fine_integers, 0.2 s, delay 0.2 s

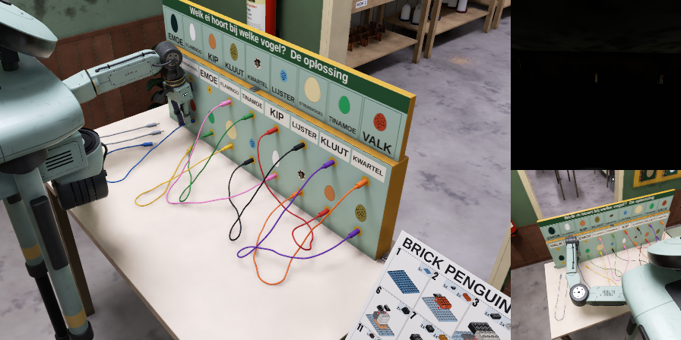R 709 313 72, 16 0 -99, 2 -100 0, 13. Base. Camera -58 -990 922, 52 63 -58, 77 -64 0
70931,31290,7250,31312,325,2482,1329,0,0,0

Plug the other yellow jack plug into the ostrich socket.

70844,31274,7250,31301,293,2461,2585,-37,-3,5
